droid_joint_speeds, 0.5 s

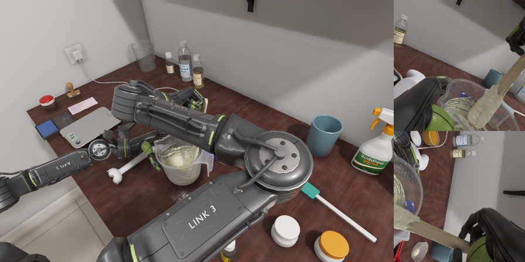R joints 111 61 -98 123 48 -109 35, 451 -379 240, -5 -75 -66, 100 -4 -3, 8, tips 17 31 107, 18 62 108, 7 46 63, -10 43 56, -22 42 51. L joints 57 0 -71 69 -85 22 -153, 477 -267 90, -38 -85 -38, -88 45 -13, 96, tips 15 20 118, 21 -118 117, 4 -115 120, -13 -111 119, -29 -109 99. Torso joints 304. Camera -7 -397 648, 72 6 -69, 1 -100 -8

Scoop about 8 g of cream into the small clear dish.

[-0.09, 0.04, -0.07, 0.04, -0.06, 0.10, 0.13, 1.00, -0.003, -0.001, -0.001, 0.000, 0.000, 0.000, 0.000, 0.000, 0.000, 0.000, 0.000, 0.000, 0.000, 0.000, 0.000, 0.00, 0.00, 0.00, 0.00, -0.01, 0.00, 0.01, 0.00, 0.000, 0.000, 0.000, 0.000, 0.000, 0.000, 0.000, 0.000, 0.000, 0.000, 0.000, 0.000, 0.000, 0.000, 0.000, -0.002]
